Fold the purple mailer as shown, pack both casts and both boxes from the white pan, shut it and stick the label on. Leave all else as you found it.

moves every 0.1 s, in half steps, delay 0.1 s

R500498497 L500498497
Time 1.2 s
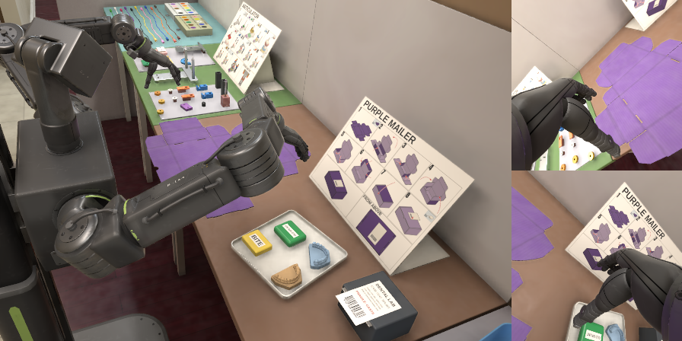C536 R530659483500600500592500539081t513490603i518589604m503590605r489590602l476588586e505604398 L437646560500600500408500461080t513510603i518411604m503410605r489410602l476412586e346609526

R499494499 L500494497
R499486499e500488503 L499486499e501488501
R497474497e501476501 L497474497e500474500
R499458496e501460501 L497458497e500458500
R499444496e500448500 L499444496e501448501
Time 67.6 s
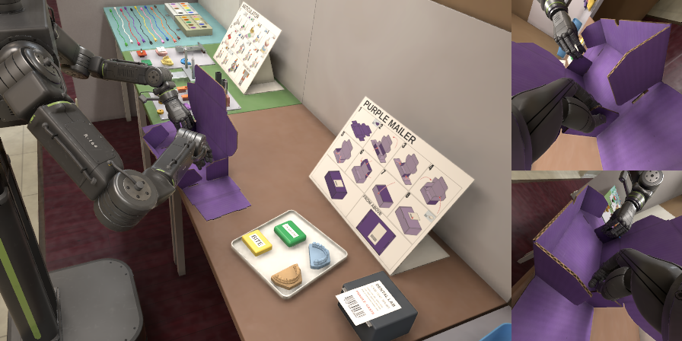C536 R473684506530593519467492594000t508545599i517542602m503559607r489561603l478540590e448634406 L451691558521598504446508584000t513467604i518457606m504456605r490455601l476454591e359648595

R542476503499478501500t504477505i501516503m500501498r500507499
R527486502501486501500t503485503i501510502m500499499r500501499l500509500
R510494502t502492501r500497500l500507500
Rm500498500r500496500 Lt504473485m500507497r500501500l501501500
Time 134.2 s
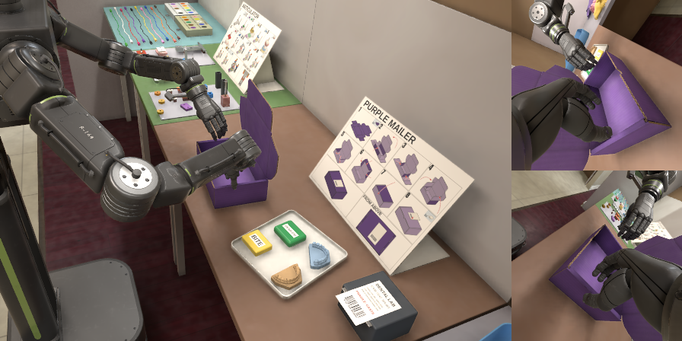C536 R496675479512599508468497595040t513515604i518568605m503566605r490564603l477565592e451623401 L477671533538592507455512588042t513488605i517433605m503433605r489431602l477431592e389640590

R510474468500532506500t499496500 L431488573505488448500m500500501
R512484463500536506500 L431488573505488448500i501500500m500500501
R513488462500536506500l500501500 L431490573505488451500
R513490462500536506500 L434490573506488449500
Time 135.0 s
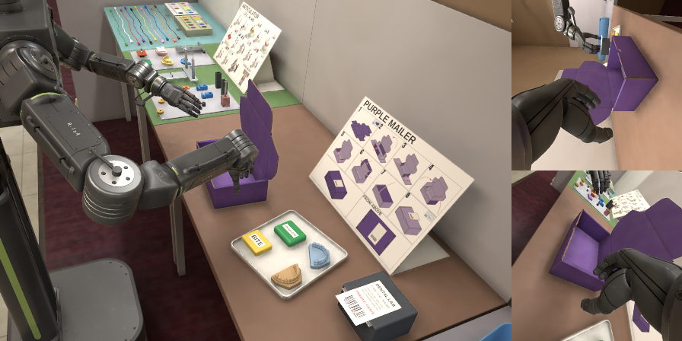C536 R501670467508600504505496600044t512511604i518568605m503568605r490568603l477570592e446617392 L459666556578560519455533583043t513489605i518433605m503432606r489431603l477431592e348643600

R515490461499538504500 L457488567515506461500
R515490461499538504500 L468490562522522473500
R515490461500538506500 L478488558527534485500
R515492461500536506500 L484488558530538490500
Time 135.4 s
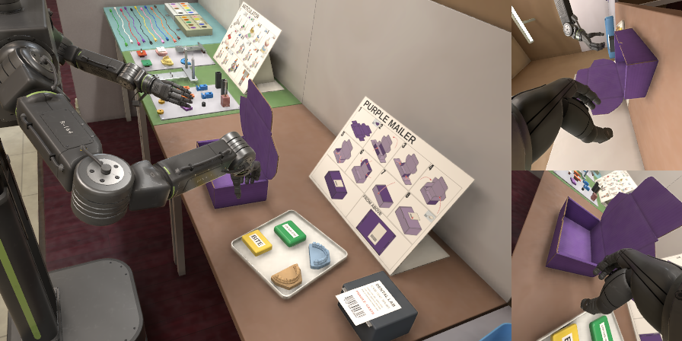C536 R503668461506600502525497597044t512511604i518568605m503568605r490568603l477570592e443614388 L454664565589543517468532589043t513489605i518433605m503432606r489431602l477431592e341634605

R515492461500536506500 L487486561530540493500
R515490461499536504500 L487484563530540493500
R515490461499536504500 L489482564530540493500
R515490458499536504500 L488484562530542493500
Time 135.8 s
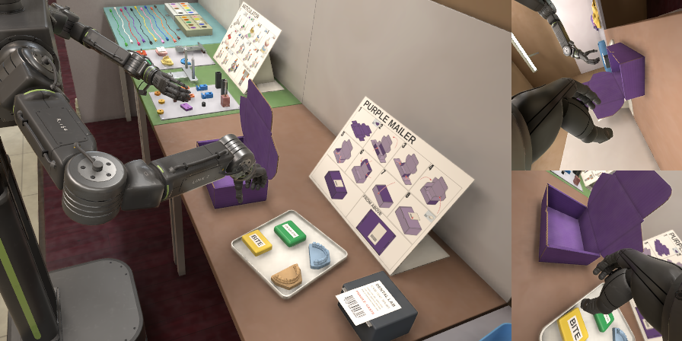C536 R506667455503600500543498590044t512511604i518568605m503568605r490568603l477570592e441611385 L453661574593537504489518598043t513489605i518433605m503432606r489431603l477431592e346616614

R515490458500536506500 L491484559530542493500
R515490461501536504500 L491486556531540495500
R509492472500526503500 L494490542523530497500
hold
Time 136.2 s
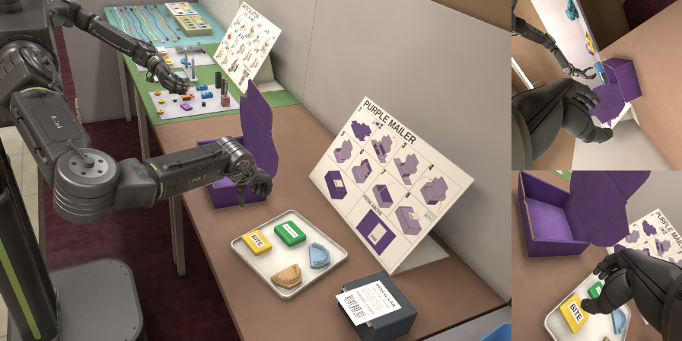C536 R508666449500600500559500581044t512511604i518568605m503568605r490568603l477570592e439608383 L452659582593534489511502599043t513489605i518433605m503432606r489431603l477431592e348609616

hold
R499498499
hold
hold
hold
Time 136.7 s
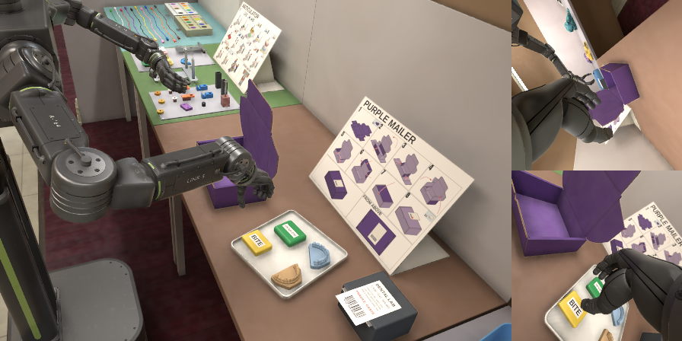C536 R508666448500600500561500579044t512511604i518568605m503568605r490568603l477570592e439607383 L452659583593535487514500599043t513489605i518433605m503432606r489431603l477431592e349609616

hold
R499498499 L497496500
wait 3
R499498499
hold
hold
B501496500
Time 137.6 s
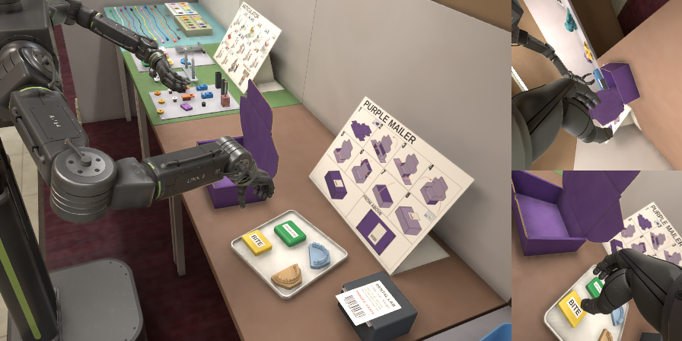C536 R508666448500600500561500579044t512511604i518568605m503568605r490568603l477570592e439607383 L451658583593535487514500599043t513489605i518433605m503432606r489431602l477431592e349609616

B504485499
B509470499
B513457498
B515449498
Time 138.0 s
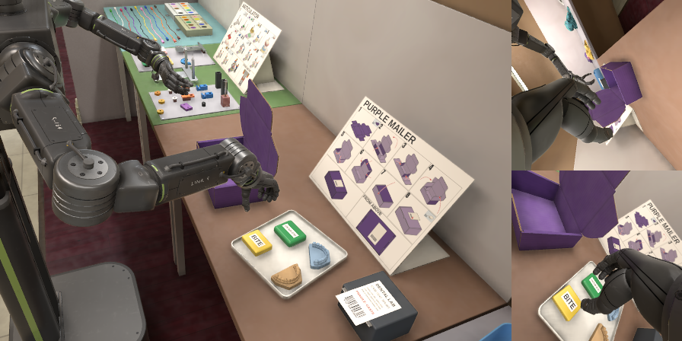C536 R515665440501600499561500579044t512511604i518568605m503568605r490568603l477570592e446608374 L458659576593534487514500599043t513489605i518433605m503432606r489431603l477431592e356609608

B515446498
B514450498
B512459498
B508474499
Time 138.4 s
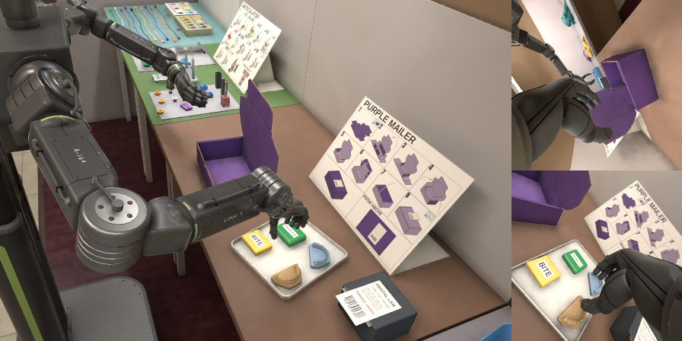C536 R529666420500600500562500579044t512511604i518568605m503568605r490568603l477570592e458607357 L473658556593535487515500599043t513489605i518433605m503432606r489431602l477431592e370609591

B503489500
hold
L493500507
hold
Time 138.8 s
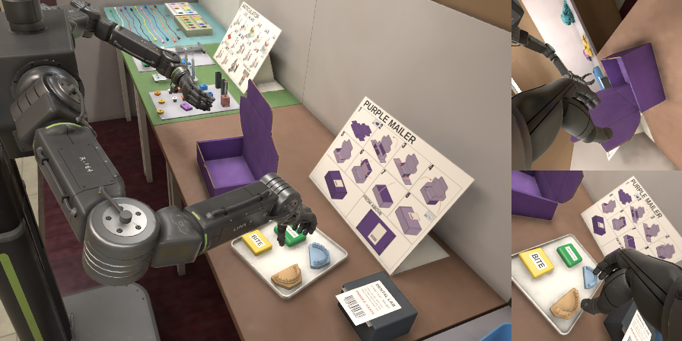C536 R529665420500600500562500579044t512511604i518568605m503568605r490568603l477570592e460607354 L474659556593535486514500599043t513489605i518433605m503432606r489431602l477431592e371609589

hold
hold
hold
hold
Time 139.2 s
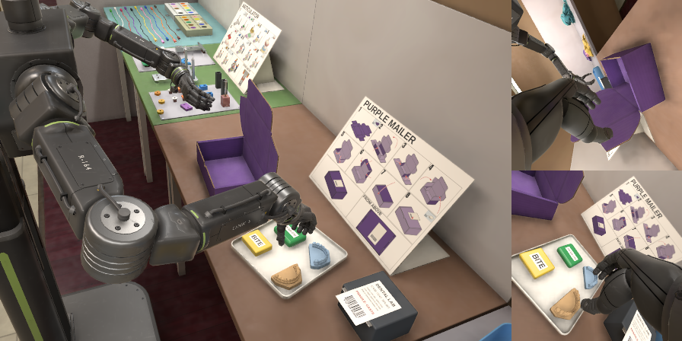C536 R530666419500600500562500579044t512511604i518568605m503568605r490568603l477570592e460607354 L475659555593535486515500599043t513489605i518433605m503432606r489431602l477431592e372609589

hold
hold
hold
hold
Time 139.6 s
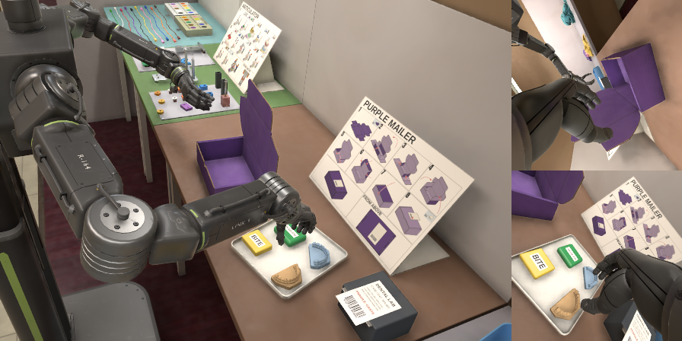C536 R530666419500600500562500579044t512511604i518568605m503568605r490568603l477570592e460607354 L474659555593535486515500599043t513489605i518433605m503432606r489431603l477431592e372609589

R505510537500508500500t500497500i500503500m500504500r500503500l500504500
R512520572500518500500t500491500i500509500m500509500r500509500l501506499
R517528606500526500500t500487500i500513500m500513500r500513500l501509498
R520532618500530500500
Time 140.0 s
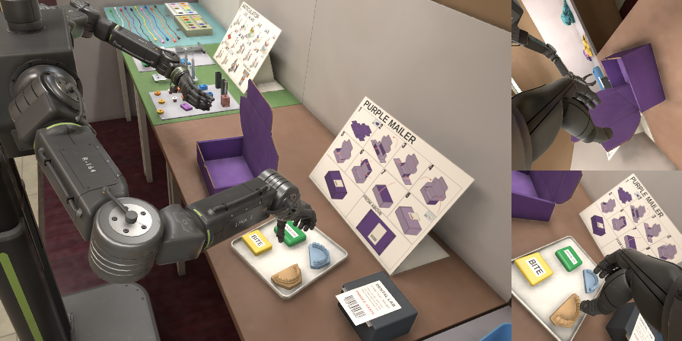C536 R531668427500600500567500574059t512504604i518575605m503575605r490576603l477575591e464612359 L474658555593535486515500599043t513489605i518433605m503432606r489431602l477431592e372609589

R521534622501530499500l500504499
R521538619501530499500l499503499
R516556602500532497500
R512572581500532497500
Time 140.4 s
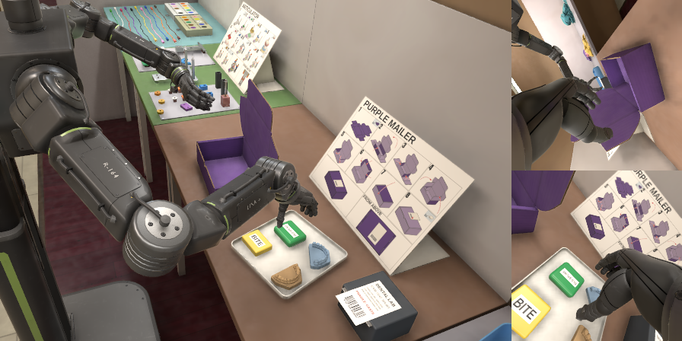C536 R535674445499600500578500563071t512497604i518581605m503581605r490582603l477581589e471624372 L474659555593535486515500599043t513489605i518433605m503432606r489431603l477431592e372609589

R505562548499524499500
R501540524
hold
hold
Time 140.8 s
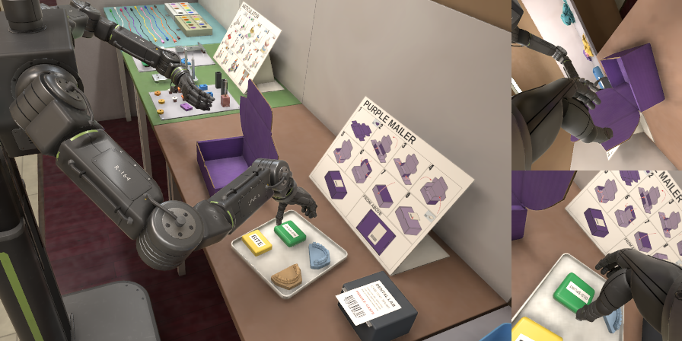C536 R536682452500600500584500554071t512497604i518581605m503581605r490582603l476581589e472630378 L474659555593535486515500599043t513489605i518433605m503432606r489431603l477431592e372609589

hold
hold
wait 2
R500526500501502499500
R500552500501504499500
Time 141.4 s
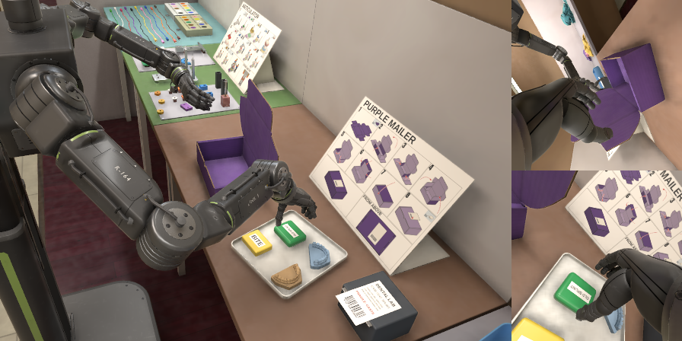C536 R536683452500600500584500554071t512497604i518581605m503581605r490582603l476581589e472630379 L474659555593535486515500599043t513489605i518433605m503432606r489431602l477431592e372609589

R499568501
R497564500
R497552500
R497538500
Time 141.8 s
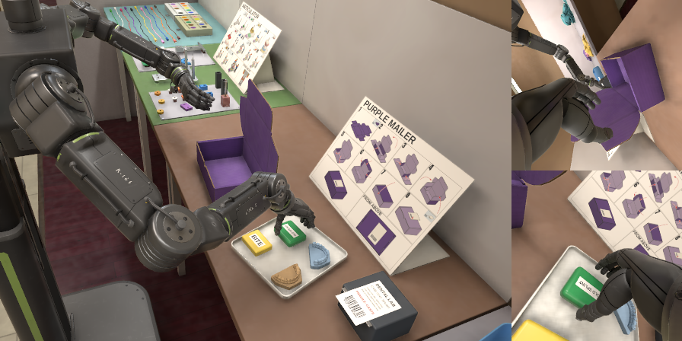C536 R536693452500600500585500553071t512497604i518581605m503581605r490582603l476581589e471634381 L474659555593535486515500599043t513489605i518433605m503432606r489431602l477431592e372609589

R499524499
R499512499
hold
Rt500504500i500495500m500497500r500499499l500498501
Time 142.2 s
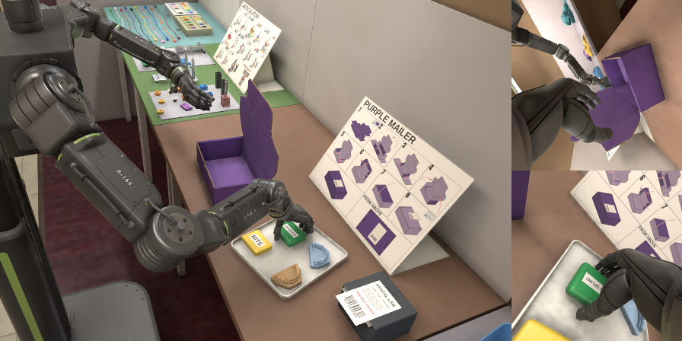C536 R536696452500600500585500553071t512497604i518581605m503581605r490582603l476581589e470636382 L474659555593535486515500599043t513489605i518433605m503432606r489431603l477431592e372609589

Rt500506500i500493500m500494500r500497499l500496502
Rt500506500i500493500r500496500
Rt500506500i500493500m500495500r500495500l501496502
Rt500506500i500493500m500495500r500494500l501496501
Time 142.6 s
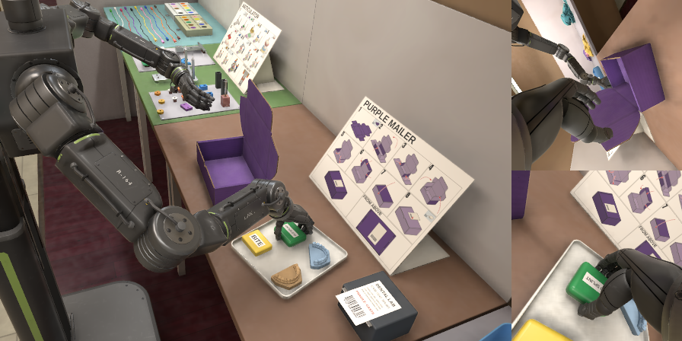C536 R536696452500600500585500553059t512503604i518574605m503575605r490578602l476577591e470636382 L474659555593535486515500599043t513489605i518433605m503432606r489431602l477431592e372609589

Rt500501500i500498500m500495500l500495501
Rt500502500m500500501r500495500l500495500
Rt500509500i500496500m500500501r500493500l499500500
Rt500516500i500493500m500499500l500505498
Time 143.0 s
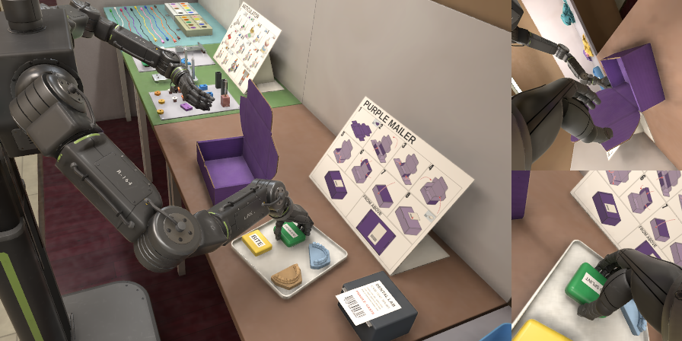C536 R536696452500600500585500553058t513502604i518572605m503573606r490572602l477570593e470636382 L474659555593535486515500599043t513489605i518433605m503432606r489431603l477431592e372609589

Rt500520499i500491500m500496499r500498500
R499496499
R499488499t499519499i500490500l499503499
R499472499t499518499
R499448499m500496500
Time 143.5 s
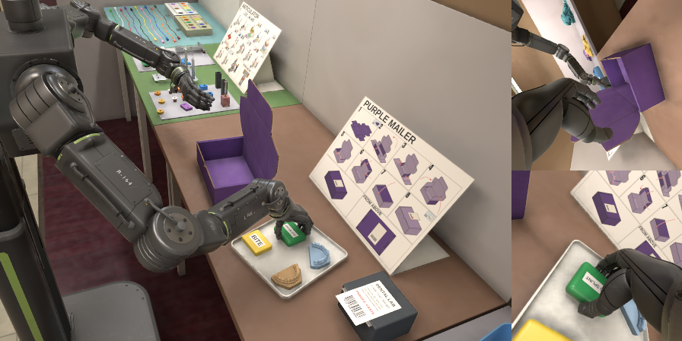C536 R536696452500600500585500553056t513504604i518572605m503573605r490572602l478573592e470635382 L474659555593535486515500599043t513489605i518433605m503432606r489431603l477431592e372609589

R499432499
R499440499
hold
hold
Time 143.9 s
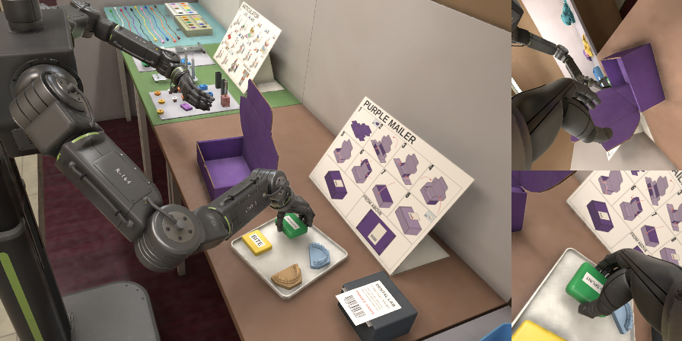C536 R536687452500600500585499553056t513504604i518572605m503573605r490572602l477573592e471632379 L474659555593535486515500599043t513489605i518433605m503432606r489431603l477431592e372609589

hold
hold
hold
R484466518500492500500e510484499
R469436534500482500500
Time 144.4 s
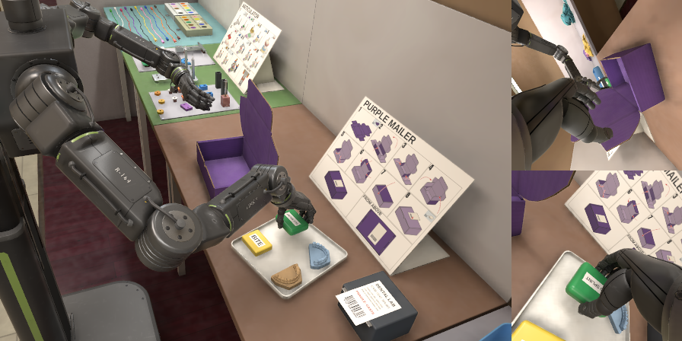C536 R536686452500600500585500553056t513504604i518572605m503573605r490573602l477573592e472631379 L474659555593535486515500599043t513489605i518433605m503432606r489431603l477431592e372609589

R437424539500474500500
R409434530500472500500
R384452518501470501500
R373466513501470501500
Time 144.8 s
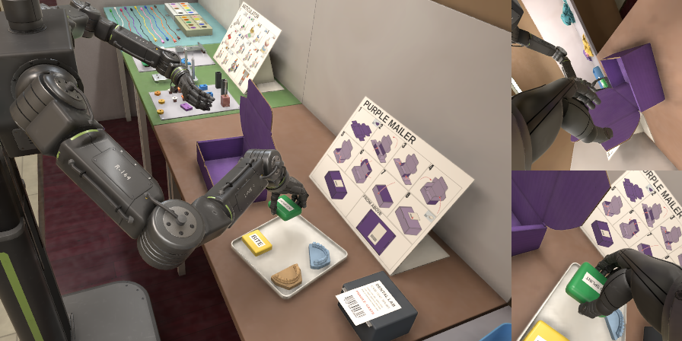C536 R527676457501600500578499563056t513504604i518572605m503573605r490573602l477573592e472627375 L474659555593535486515500599043t513489605i518433605m503432606r489431603l477431592e372609589

R372476527501468501500
R382482548499468501500
R406486578499468501500
R430492602499468501500
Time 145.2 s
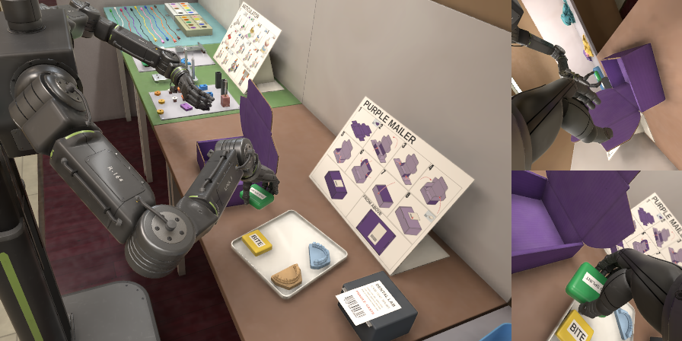C536 R508672462501600500567499575056t513504604i518572605m503573605r490573602l477574592e470628374 L474658555593535486515500599043t513489605i518433605m503432606r489431602l477431592e372609589

R451494621501470501500
R465496630501470501500
R470496633501472501500e538526616
R473502630500472500500
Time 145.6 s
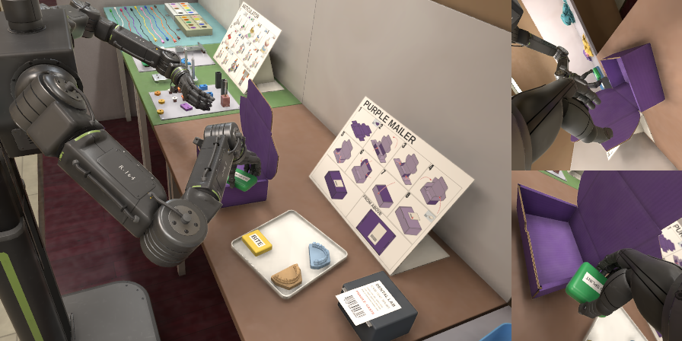C536 R501671480500600500554500584056t513504604i518572605m503573605r490573602l477574592e475634389 L474659555593535486515500599043t513489605i518433605m503432606r489431602l477431592e372609589

R476524613501476499500
R481556589501482499500
R487594555501488499500t499517499l500501500
R493618527
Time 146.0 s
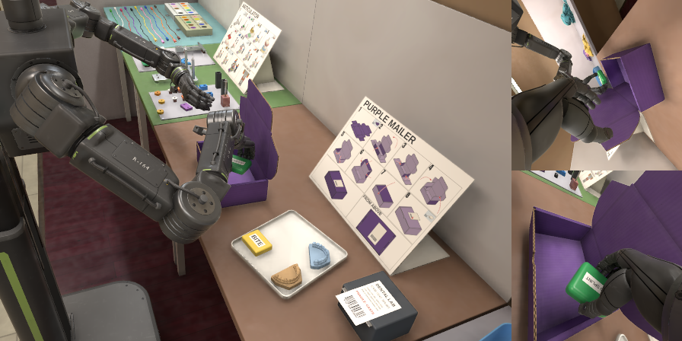C536 R497676498500600500543500590056t513504604i518572605m503573605r490573602l477574592e477638403 L474659555593535486515500599043t513489605i518433605m503432606r489431603l477431592e372609589

R496612507
R499590499
R499562496
R499540496t499513500i500493500m500497500r500498500
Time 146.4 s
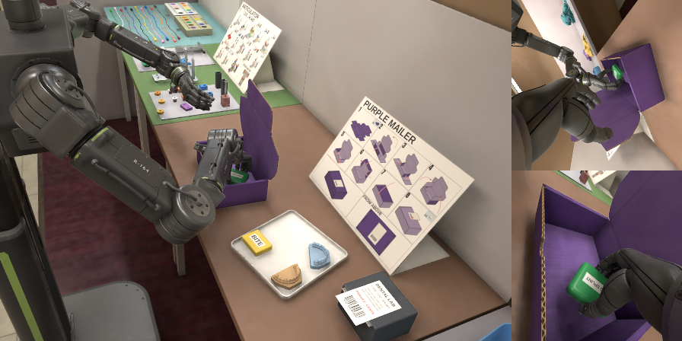C536 R497692500500600500541500591056t512504604i518572605m503573606r490573602l477575592e473643405 L474659555593535486515500599043t513489605i518433605m503432606r489431603l477431592e372609589

R499522496t500504500i500498500m500499500r500499500
Rt500499500i500501500m500501500r500501500
Rt500499500r500501500l500501500
Rt500499500i500502500m500502500r500502500l500502499
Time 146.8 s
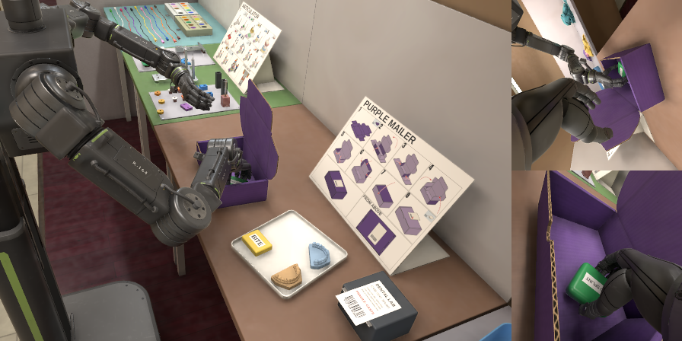C536 R497696500500600500541500591058t512502604i518573605m503574606r490573602l477575592e472644405 L474659555593535486515500599043t513489605i518433605m503432606r489431603l477431592e372609589

Rt500498500i500503500m500503500r500503500l500503499
Rt500497500i500504500m500504500r500504500l500504499
Ri500504500r500504500
Rt501499500
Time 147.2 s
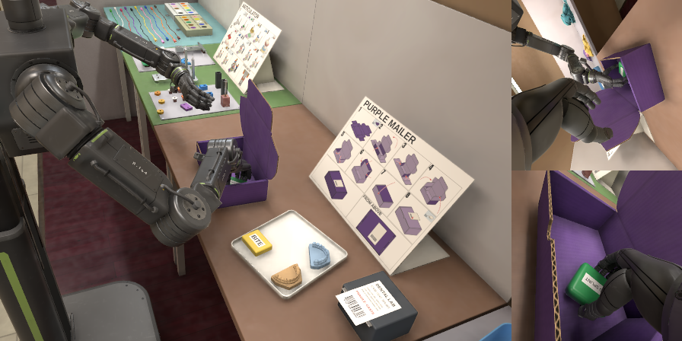C536 R497696500500600500541500591066t512499604i518578605m503578606r489578602l477577591e472644405 L474659555593535486515500599043t513489605i518433605m503432606r489431603l477431592e372609589

Rt501501500i500501500r500501500
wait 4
R499500496
hold
hold
hold
R500460497
R500420497t500498500i500502500m500502500r500502500l499504499
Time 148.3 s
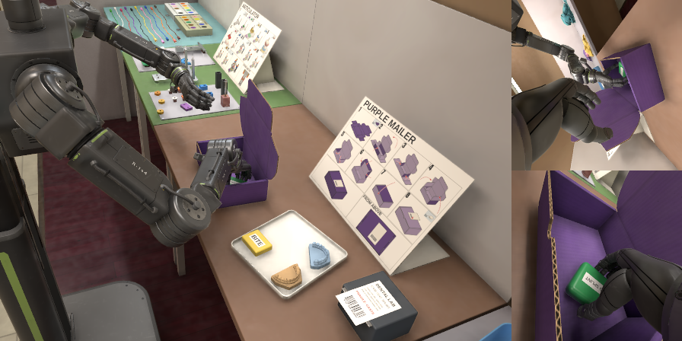C536 R497695500500600500541500591065t512500604i518578605m503578606r489579602l477578591e472644405 L474659555593535486515500599043t513489605i518433605m503432606r489431603l477431592e372609589

R499382496t500497500m500503500r500503500e534458489
R499372487500502500500i500502500
R505388456500510500500
R512418421500520500500
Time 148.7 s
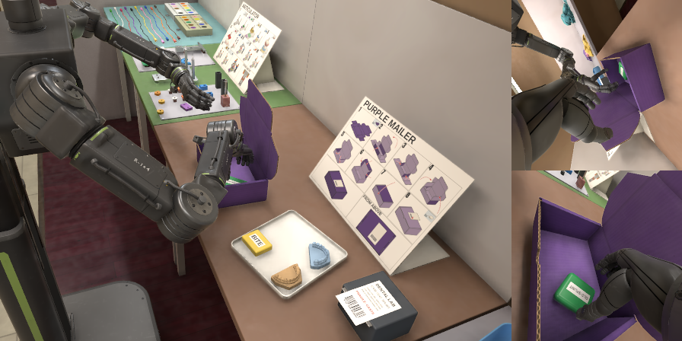C536 R497677498501600500542499591070t512497604i518580605m503581606r489581602l476581589e477638402 L474659555593535486515500599043t513489605i518433605m503432606r489431603l477431592e372609589

R518450387500528500500
R520476369500532503500
R523492357499534501500
R524498356499536501500
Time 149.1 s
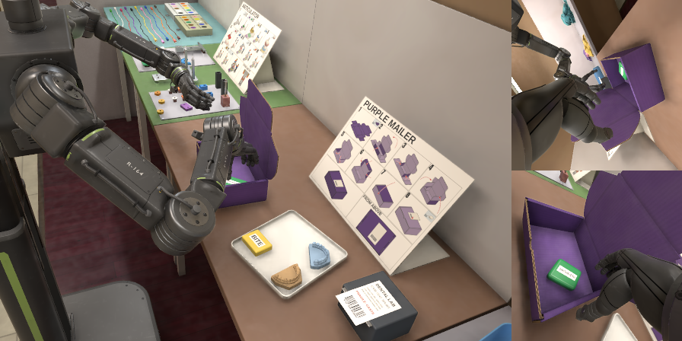C536 R500671480500600501556499583071t512497604i518580605m503581606r489581602l476581589e474634386 L474658555593535486515500599043t513489605i518433605m503432606r489431602l477431592e372609589

R530504356500538500500
R537508360500538500500
R548512363500536500500
R555520371499536501500e464448426
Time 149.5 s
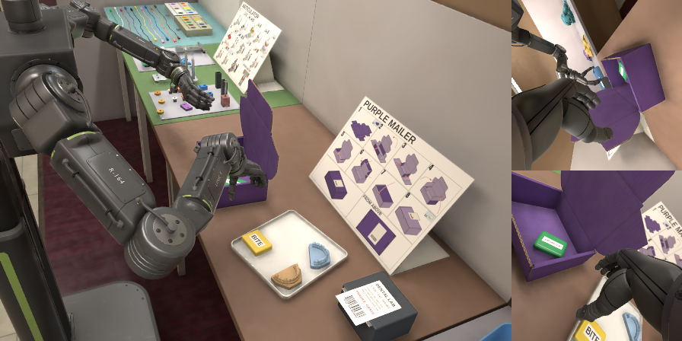C536 R506672459500600501571499570071t512497604i518580605m503581606r489581602l476581589e467627370 L474659555593535486515500599043t513489605i518433605m503432606r489431603l477431592e372609589

R554546389499538501500e469468449
R545568414499538501500e476492473
R527562445499528499500
R513538470499518499500
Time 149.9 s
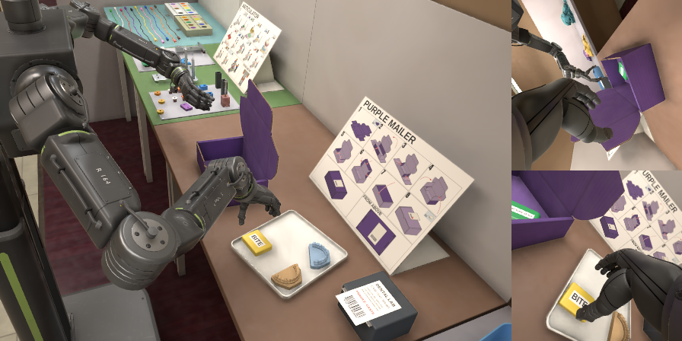C536 R513680444499600501583500555071t512497604i518580605m503581606r489581602l476581589e463623363 L474658555593535486515500599043t513489605i518433605m503432606r489431602l477431592e372609589

hold
hold
hold
R500500500
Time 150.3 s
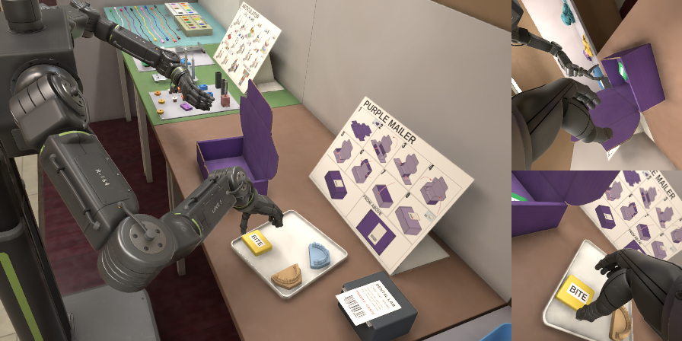C536 R514682443500600500585500552071t512497604i518580605m503581606r489581602l476581589e462624363 L474659555593535486515500599043t513489605i518433605m503432606r489431602l477431592e372609589

hold
hold
R496526499
R493552496
R493568496500502500500
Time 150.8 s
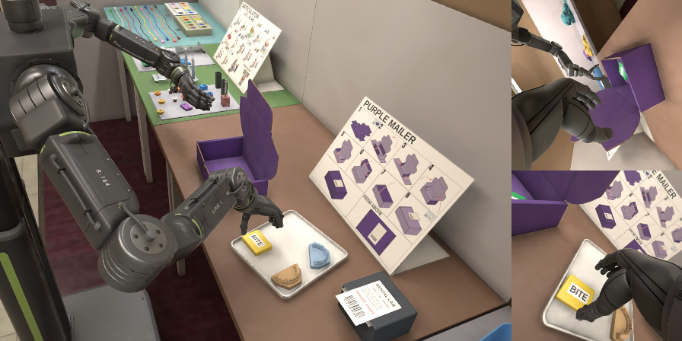C536 R514685443500600500585500552071t512497604i518580605m503581606r489581602l476581589e462625363 L474659555593535486515500599043t513489605i518433605m503432606r489431603l477431592e372609589

R496566496
R497552497
R497540497
R497524500
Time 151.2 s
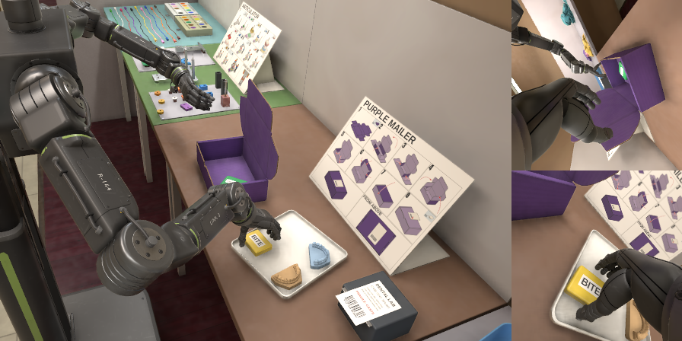C536 R514695442500600500586500551071t512497604i518580605m503581606r489581602l476581589e461629365 L474659555593535486515500599043t513489605i518433605m503432606r489431603l477431592e372609589

R497512500
hold
Rt500504500i500497500m500498500r500497500
Rt500506500i500495500m500496500r500495500l500499501
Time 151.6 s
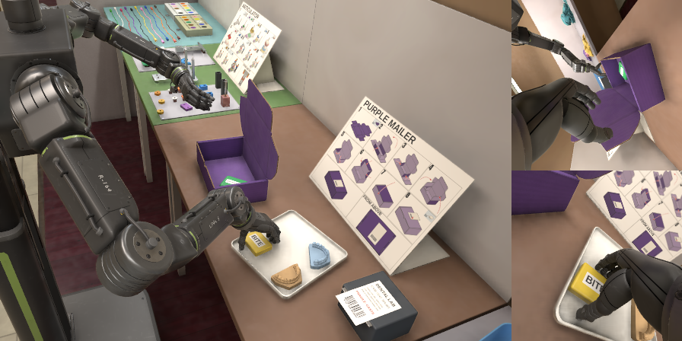C536 R514696442500600500586500551070t512498604i518580605m503581606r489581602l476581589e461630366 L474659555593535486515500599043t513489605i518433605m503432606r489431602l477431592e372609589

Rt500506500i500495500m500496500r500495500
Rt500506500i500495500m500496500r500495500l500498501
Rt500506500i500495500m500495500r500495500l501495502
Rt500506500i500495500m500495500r500495500l500495502
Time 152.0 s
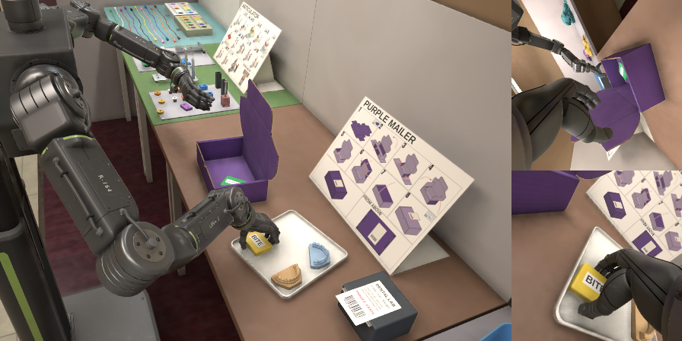C536 R514696442500600500586500551056t513505604i518573605m503575606r489575602l477579590e461630366 L474659555593535486515500599043t513489605i518433605m503432606r489431603l477431592e372609589

Rt500505500i500495500m500495500r500495500
Rt500505500i500495500m500495500r500495500l500495501
Rt500500501i500499500m500495500r500495500l500496500
Ri500501500m500495500r500501500l500496500
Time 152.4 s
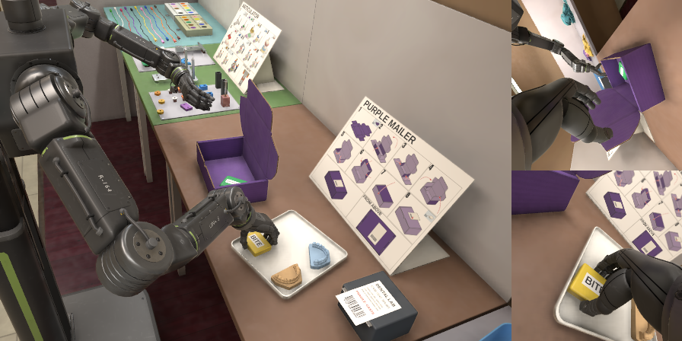C536 R514696442500600500586500551050t513507604i518570605m503570606r489570602l477572592e461630366 L474659555593535486515500599043t513489605i518433605m503432606r489431602l477431592e372609589

Rt500505500i500498500m500500499r500499500l500495499
Rt500513499i500495500m500500499
Rt501519497i500491499m500498499r500498500l500497500
Rt501516498m501496499
R499496499i499491499m501494499l500499500
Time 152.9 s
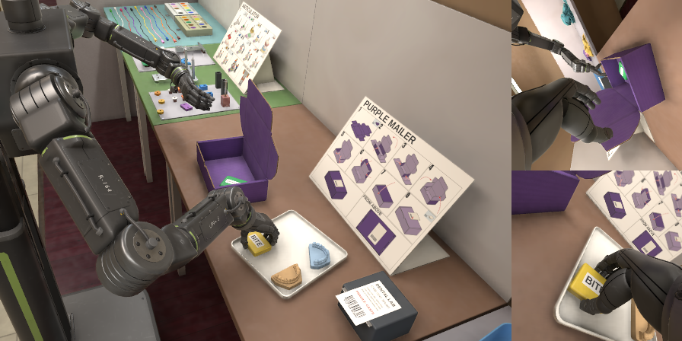C536 R514696442500600500586500551048t513510604i518570605m503571605r489571602l477567592e461630366 L474659555593535486515500599043t513489605i518433605m503432606r489431603l477431592e372609589

R499488499t500515498r500497500
R499472499
R497448500
R497432500
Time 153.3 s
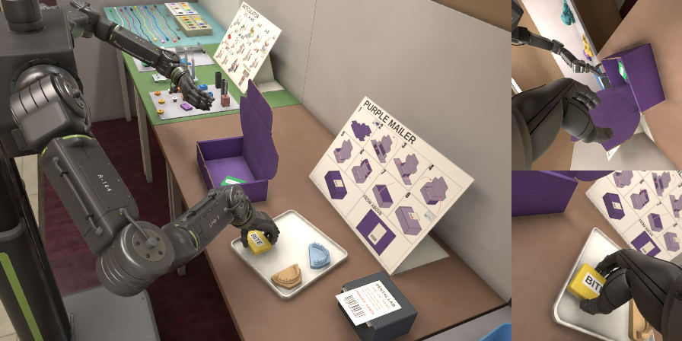C536 R514693442500600500586500551048t513509604i517570605m503570605r489570602l477566591e461629365 L474659555593535486515500599043t513489605i518433605m503432606r489431602l477431592e372609589

R499440501
hold
R499484499
hold
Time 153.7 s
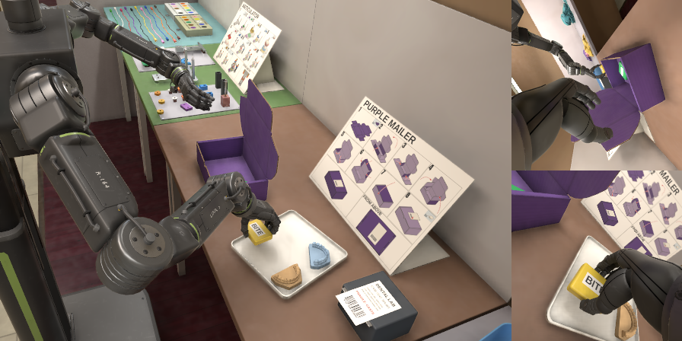C536 R514686442500600500586500551048t513509604i517570605m503570605r489570602l477566591e461626363 L474659555593535486515500599043t513489605i518433605m503432606r489431602l477431592e372609589

hold
hold
R490466521500492500500
R480434545500484500500i500491500m500496500
R462418570500476500500
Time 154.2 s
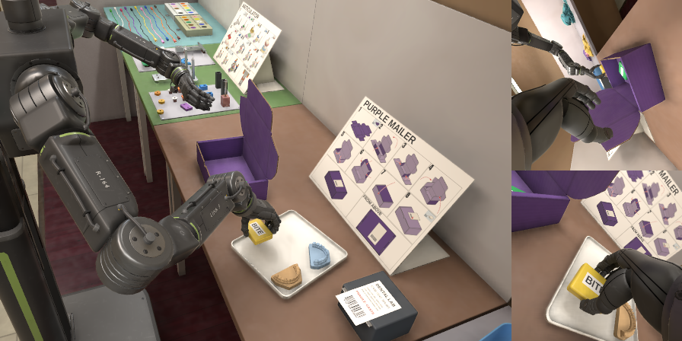C536 R513684443500600500585500553048t513509604i517570605m503570605r489570602l477566591e462625364 L474658555593535486515500599043t513489605i518433605m503432606r489431602l477431592e372609589

R448424587500474500500
R444442603500472500500e538522556
R445460613500472500500e540536573
R452478622500472500500e543542590
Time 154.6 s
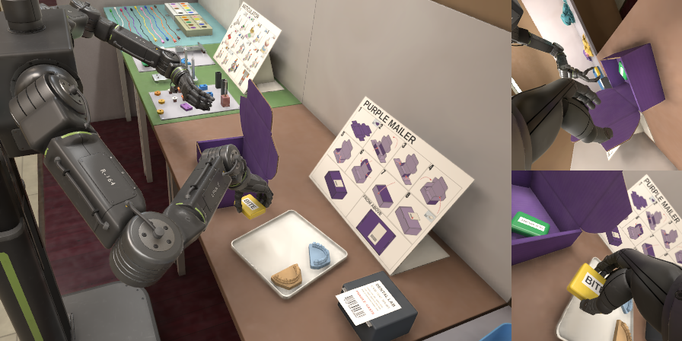C536 R506673457500600500577500564048t513509604i518570606m503570605r489570602l477566591e468628371 L474658555593535486515500599043t513489605i518433605m503432606r489431603l477431592e372609589

R459488627500474500500e541546602
R463494631500474500500e540542609
R466496631501474499500
R467498633501472499500
